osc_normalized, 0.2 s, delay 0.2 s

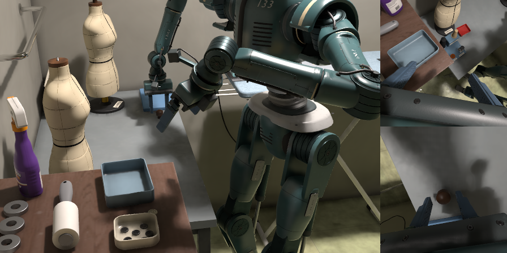R 132 -582 39, 0 0 -100, 93 -37 0, 50. L 467 193 377, 20 -54 -82, -94 -35 0, 110. Base. Camera 1001 1166 872, -45 -78 -42, -86 51 -3

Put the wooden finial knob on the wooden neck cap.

[-0.004, 0.001, -0.033, 0.000, 0.000, 0.000, 0.10, 0.000, 0.000, 0.000, 0.000, 0.000, 0.000, -1.00, 0.000, 0.000, 0.000]
